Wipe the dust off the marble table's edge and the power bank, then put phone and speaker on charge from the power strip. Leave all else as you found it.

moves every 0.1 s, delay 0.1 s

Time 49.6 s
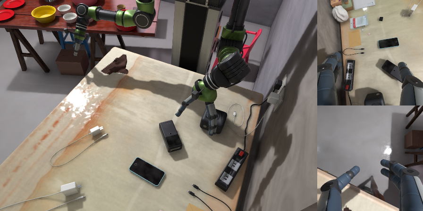C552 R379721530459591501491495599048t500467646i512532647m488532647e484663528 L535671367478584450427519565126t500575645i512426647m488426647e581661458

R500530501e499528500 L501531501e500528501
R500528501e499528500 L501529501e500528500
R500528500e500528500 L501528501e500528500
R501527500e500528500 L501527500e500528499
R501527500e500528500 L501527500e500528499
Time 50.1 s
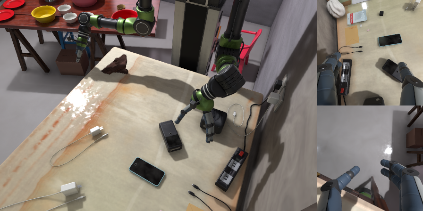C552 R379734531459591501491495599048t500467646i512532647m488532647e484674528 L535685367478584450427519565126t500575645i512426647m488426647e581672459

R501526501e500528500 L501526500e500528499
R501527501e500528500 L501527501e500528499
R501528501e500528500 L501528501e500528500
R501528501e500528500 L500528501e500528500
R501528500e500528500 L500528501e500528500
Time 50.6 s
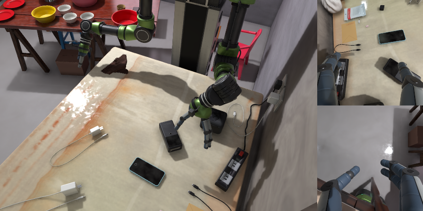C552 R379745531459591501491495599048t500467646i512532647m488532647e484685528 L535696367478584450427519565126t500575645i512426647m488426647e581683459

R500527500e500528500 L500527501e500528499
R500527500e500528500 L501527501e500528499
R500526501e500528500 L501526501e500528499
R501526501e500528500 L501527500e500528499
R501526501e500528500 L501526500e500528499
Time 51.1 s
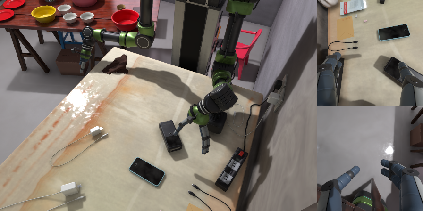C552 R379756530459591501491495599048t500467646i512532647m488532647e484697528 L535707367478584450427519565126t500575645i512426647m488426647e581694459

R501524500e500528500 L501524500e500528498
R500519500e500526500 L501518501e499525497
R500512500e500518500 L501512501e499517497
hold
R501502501
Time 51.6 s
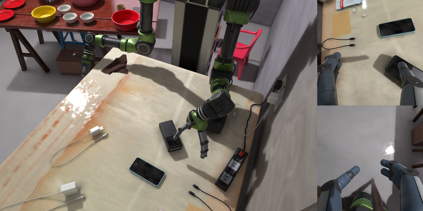C552 R379765530458591501491495599048t500467646i512532647m488532647e484707528 L535716367478584450427519565126t500575645i512426647m488426647e581704458

hold
hold
hold
R492494487499498497500
R482488472498497495500
R471480457497495492500
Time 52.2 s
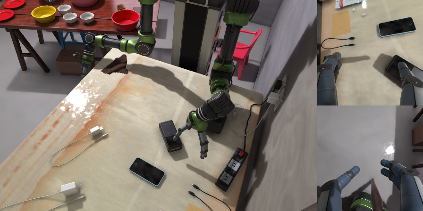C552 R379766530459591501491495599048t500467646i512532647m488532647e484708528 L535716367478584450427519565126t500575645i512426647m488426647e581705458

R464475448497493489500
R462470443497492487500
R462467440497492486500
R467466437497492486500
R472465435498491486500
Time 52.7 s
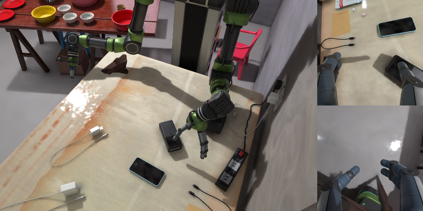C552 R367758513471596495483500599048t500467646i512532647m488532647e464705528 L535717367478584450427519565126t500575645i512426647m488426647e581705458

R479465432499491486500
R486465430500491486500
R494465429501492486500
R500466429502492486500
R508466429503492487500
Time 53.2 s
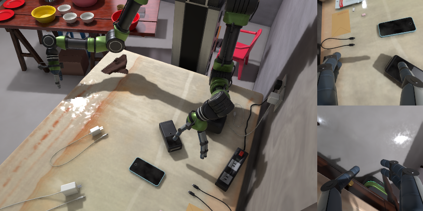C552 R357743484493599492472506596048t500467646i512532646m488532647e441695519 L535717367478584450427519565126t500575645i512426647m488426647e581705458

R514467429503492488500
R521469430503492488500
R526470431504493489500
R531472433505493489500
R536473434505493490500
